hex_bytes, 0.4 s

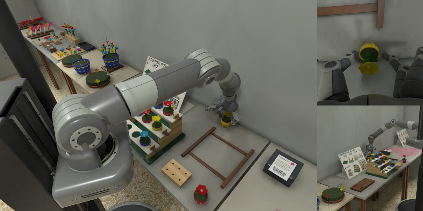R 355 796 826, 13 99 9, -59 0 81, 68, tips 0 -47 176, 30 124 157, 0 44 178, -30 125 157. Base. Camera 856, -4 63 78, 100 6 0

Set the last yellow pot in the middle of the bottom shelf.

806801805800800800A018008607FF8008008008007AE7FF800800800800800800
